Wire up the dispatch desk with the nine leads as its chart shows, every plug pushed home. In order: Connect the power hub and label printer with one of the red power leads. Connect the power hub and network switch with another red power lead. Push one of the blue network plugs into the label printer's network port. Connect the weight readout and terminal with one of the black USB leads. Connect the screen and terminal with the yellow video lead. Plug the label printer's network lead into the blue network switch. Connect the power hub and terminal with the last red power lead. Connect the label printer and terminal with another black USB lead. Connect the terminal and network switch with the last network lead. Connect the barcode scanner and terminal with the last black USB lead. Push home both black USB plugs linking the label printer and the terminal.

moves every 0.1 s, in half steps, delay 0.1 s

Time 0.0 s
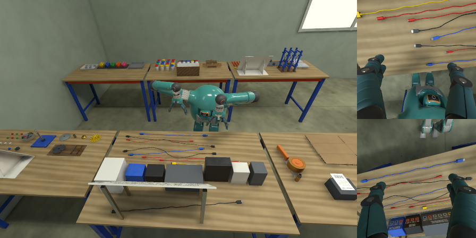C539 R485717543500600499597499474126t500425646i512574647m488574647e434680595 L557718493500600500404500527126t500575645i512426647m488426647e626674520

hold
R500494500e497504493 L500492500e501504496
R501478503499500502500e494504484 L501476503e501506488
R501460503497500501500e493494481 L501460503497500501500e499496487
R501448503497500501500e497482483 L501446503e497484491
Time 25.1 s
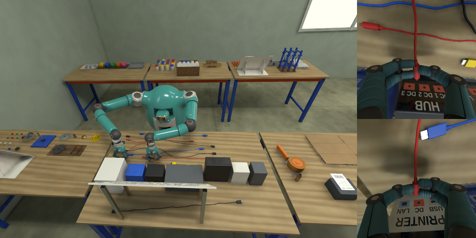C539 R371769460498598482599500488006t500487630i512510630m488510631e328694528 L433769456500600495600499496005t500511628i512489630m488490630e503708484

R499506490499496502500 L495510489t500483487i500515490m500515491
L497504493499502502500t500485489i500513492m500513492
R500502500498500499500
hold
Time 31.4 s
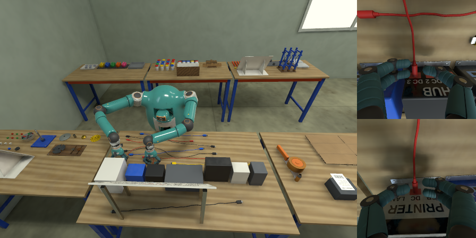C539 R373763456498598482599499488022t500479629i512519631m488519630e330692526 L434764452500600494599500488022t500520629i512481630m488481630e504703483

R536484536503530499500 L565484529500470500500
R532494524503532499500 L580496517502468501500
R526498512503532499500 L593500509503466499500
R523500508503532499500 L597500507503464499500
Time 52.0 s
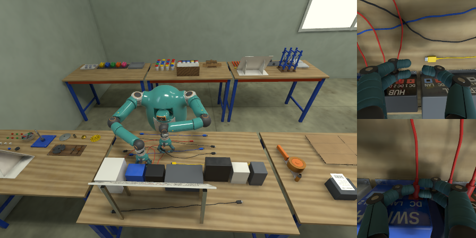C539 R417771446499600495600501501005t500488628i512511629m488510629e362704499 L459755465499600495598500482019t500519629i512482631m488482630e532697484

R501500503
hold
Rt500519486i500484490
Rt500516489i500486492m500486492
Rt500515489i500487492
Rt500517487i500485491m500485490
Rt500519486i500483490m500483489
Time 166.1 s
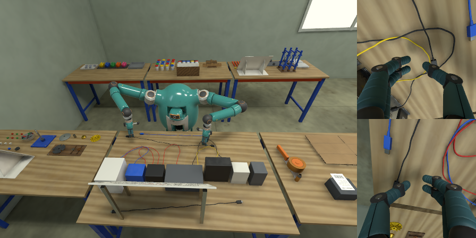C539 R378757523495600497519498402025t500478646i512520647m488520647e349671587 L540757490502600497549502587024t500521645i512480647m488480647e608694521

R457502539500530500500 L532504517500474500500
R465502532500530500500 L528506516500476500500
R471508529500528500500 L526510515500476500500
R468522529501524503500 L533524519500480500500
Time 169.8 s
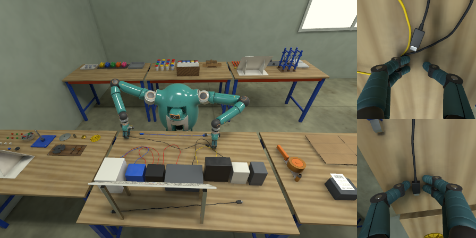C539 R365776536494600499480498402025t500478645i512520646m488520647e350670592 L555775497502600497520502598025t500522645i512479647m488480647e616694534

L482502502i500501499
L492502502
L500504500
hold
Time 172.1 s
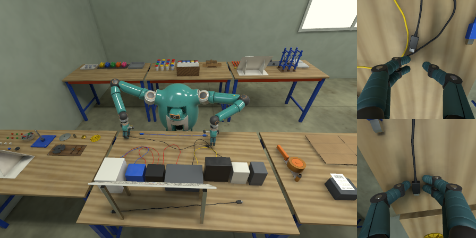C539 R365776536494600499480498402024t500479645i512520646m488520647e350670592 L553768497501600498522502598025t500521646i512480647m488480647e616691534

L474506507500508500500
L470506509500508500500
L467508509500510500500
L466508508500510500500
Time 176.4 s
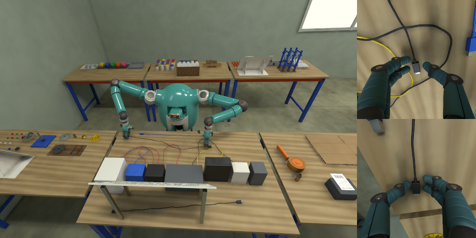C539 R365776536494600499480498402024t500479645i512520647m488520647e350670592 L542770497501600498531502595025t500522645i512479647m488480647e610699523

L487512498500468500500
L488514499500472500500
L494520498500482500500
L499524497
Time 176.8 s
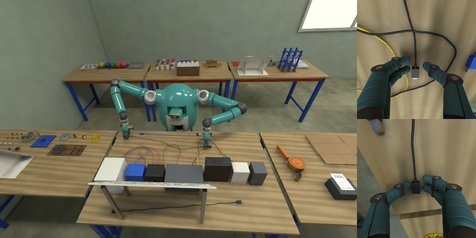C539 R365776536494600499480498402025t500478645i512520647m488520647e350670592 L540774497502600498511502599025t500522645i512479647m488480647e609702521

L509516497
Ri500502501 L521506494
L526502493
L525502495
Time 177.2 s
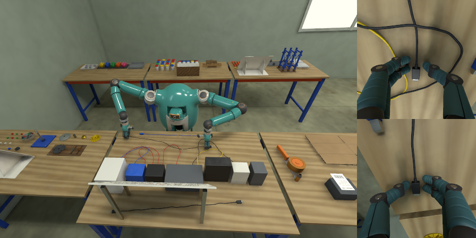C539 R365776536494600499480498402025t500478645i512520647m488520647e350670592 L543776496502600498511502599025t500521645i512480647m488480647e610702524

L523502498
L518502498t500500501
L510504499
hold
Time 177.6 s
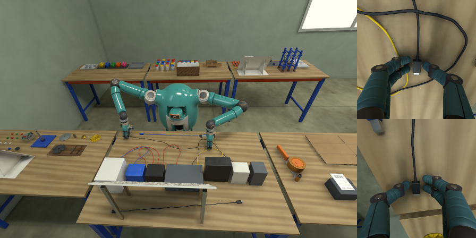C539 R365776536494600499480498402025t500478645i512521647m488520647e350670592 L547776495501600498511502599024t500521645i512480647m488480647e612700526

L502506501
hold
Lt500502501
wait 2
R496502502
R492500504 Lt500503501
R489500505
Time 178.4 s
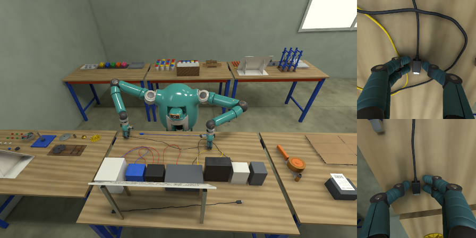C539 R364775537494600499480498402025t500478645i512521647m488520647e350669593 L547776495501600499511501599024t500521645i512480647m488480647e612700526

R489500505
R493502503i500501500 Lt500503501
hold
Lt500503501
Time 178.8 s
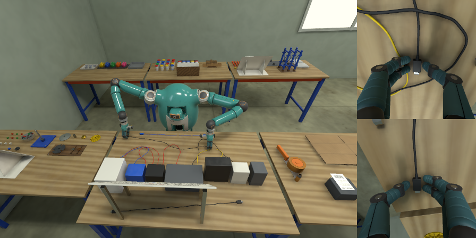C539 R363775537494600499480498402025t500478645i512521647m488520647e351669593 L547776495501600498510502599025t500521645i512480647m488480647e612700526

R500502500
Ri500500501
Ri500500501 L502506501t500503501
Ri500499500
hold
Rt500504500i500495500m500495500 Lt500498501i500504500m500504500
Rt500505500i500495500 L503504502t500496500i500505500m500505500
R501502498i500495500m500494500 L503502502t500495500i500505500m500505500
Rt500504500i500494500 Lt500499500i500501500m500501500
Rt500510496i500491497m500491497 Lt500489496i500508497m500508497
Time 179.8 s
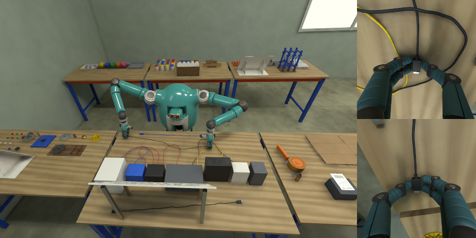C539 R363775537494600499480498402016t500483646i512517647m488515647e351669593 L547775495502600498511501599017t500518646i512484647m488484647e612700527

Rt500524488i500482492m500481491 Lt500478490i500517493m500517493
R502500501t500531482i500476488m500475487 L499500502t500469482i500525488m500525488
R500490500t500527485i500479490m500477489 L499492502t500471483
R501478498500498500500 L498482499t500472484
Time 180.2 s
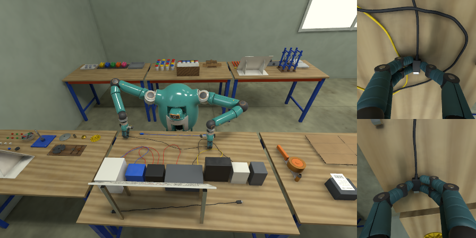C539 R363775537494600499480498402012t500485644i512515646m488514646e351669594 L547775495502600498511502599012t500515644i512486646m488486646e613699527

R503456495500492500500 L494466498500508500500t500473485
R502432489500482500500e514490536 L489452495500516500500
R504422483500472500500e514494536 L486452493500524500500
R506422480500466500500e511498527 L483460493500530500500
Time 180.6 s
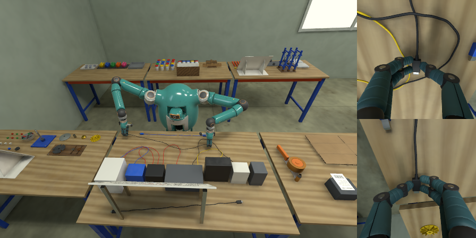C539 R363764535494600498489498401012t500485644i512515646m488514646e354667600 L545767495502600498519502598012t500514644i512486646m488486646e612696526

R509426472501464498500 L477464492500532500500
R511432466501464498500 L472466488502532501500e483490474
R509446465500462500500 L471474486502534501500e482492473
R507460468500462500500 L473480487500534500500
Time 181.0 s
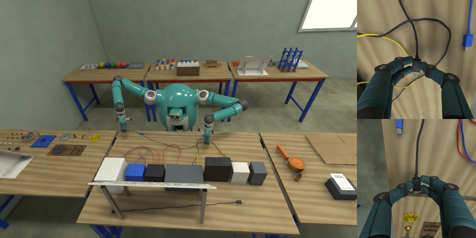C539 R365747528495600496520498402012t500485644i512515646m488514646e354668601 L539759492500600498545502589012t500514644i512486646m488486646e609694521

R509466468500464500500 L470482487500532500500
R512468464501464498500 L466484487500532500500
R509468461500464500500 L463482483500532500500
R509472458500464500500 L464482481500532500500
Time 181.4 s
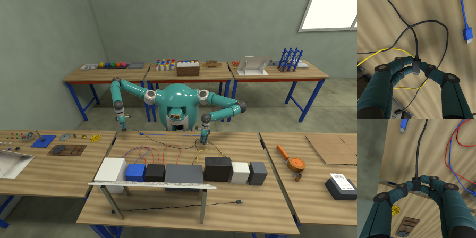C539 R367739520496600495546498411012t500485644i512515646m488514646e351669595 L532755489500600497565502576012t500514644i512486646m488486646e603695514

R513476456500462500500 L464486481500532500500
R514480454500462500500 L463488480500532500500
R513488448500464500500 L461490479500532500500
R513498441500464500500 L458492472500532500500
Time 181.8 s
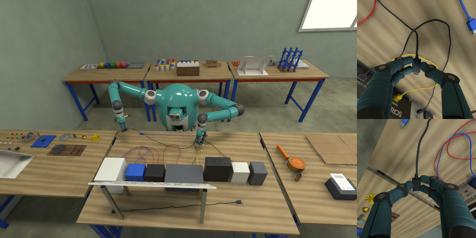C539 R370735510497600494569498428012t500485644i512515646m488514646e349671585 L524752485499600498582502557012t500514644i512486646m488486646e596696507

R514516428500464500500 L451500462500534500500
R518534416500466500500 L443506452500534500500
R518548411500470500500 L438516442500530500500
R517556410498472499500 L435520435500528500500
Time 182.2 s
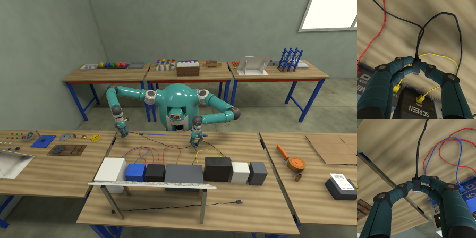C539 R374741493499600494585498448012t500485644i512515646m488514646e347677566 L512753475499600498593501536012t500514644i512486646m488486646e584699498

R517560410498472499500e512532410 L436524433500530500500
R518560411500472500500 L438524435497530501500
R517556413499470502500 L438524437497528501500
R517558417498470499500 L442526440497528501500
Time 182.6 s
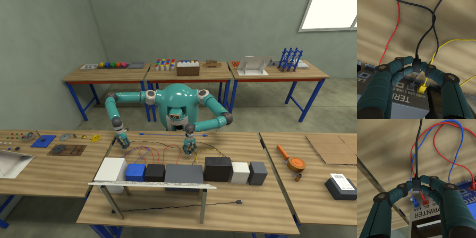C539 R377752476500600495594498465012t500485644i512515646m488514646e351686546 L500758463499600499599501517012t500514644i512486646m488486646e568703491

R513552422498474499500 L451526443499526502500
R511544433497476501500 L459530449499522502500
R508534448499480502500 L472528460497518501500
R504526464500484500500 L481522471497514501500
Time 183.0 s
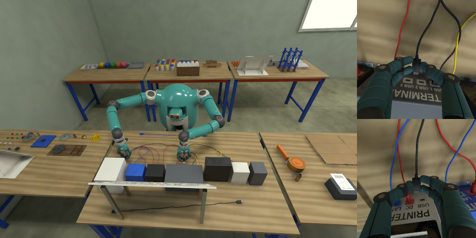C539 R380764459501600495599498486012t500485644i512515646m488514646e357694533 L489765450498600499600502497012t500514644i512486646m488486646e555706488

R502516479498490499500 L491514482498508499500
R501508488 L494508491500504500500
R501502496499498502500
R501500498 L500502500
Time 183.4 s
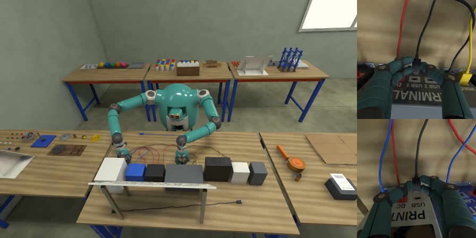C539 R380766456502600494599497490012t500485644i512515646m488514646e358695530 L487767447498600499600502493012t500514644i512486646m488486646e552707488

hold
hold
hold
R499502494499496497500 L499502494499502502500t500474486e500494500
